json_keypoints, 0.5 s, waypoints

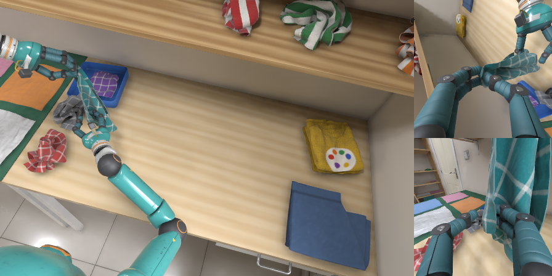R 603 113 993, 69 72 -11, 72 -69 -1, 19, tips 0 -18 145, 12 18 146, -12 18 147. L 618 99 1204, 34 -68 -65, -29 58 -76, 0, tips 0 6 142, 12 -9 145, -12 -8 145. Base. Camera 109 -404 1842, 53 8 -84, 25 -97 6
{"right": {"points": [520.2, 26.6, 1005.8, 588.9, 126.2, 993.4, 616.8, 99.3, 993.0], "thumb": [0.0, -18.0, 145.1], "index": [11.5, 17.6, 146.2], "middle": [-11.5, 18.0, 146.6]}, "left": {"points": [577.2, 180.3, 1281.3, 615.5, 104.3, 1196.0, 621.4, 92.8, 1211.3], "thumb": [0.0, 6.3, 142.2], "index": [11.5, -8.8, 145.1], "middle": [-11.5, -8.4, 145.1]}, "base": [0.0, 0.0, 0.000]}

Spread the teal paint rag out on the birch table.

{"right": {"points": [523.1, 23.3, 1005.8, 598.1, 116.8, 993.3, 613.4, 102.0, 993.1], "thumb": [0.0, -9.4, 145.3], "index": [11.5, 8.3, 146.6], "middle": [-11.5, 7.6, 146.9]}, "left": {"points": [576.9, 179.6, 1281.1, 615.2, 103.7, 1195.9, 621.1, 92.2, 1211.1], "thumb": [0.0, -14.6, 129.9], "index": [11.5, 10.0, 135.5], "middle": [-11.5, 11.4, 135.2]}, "base": [0.8, 0.1, 0.000]}
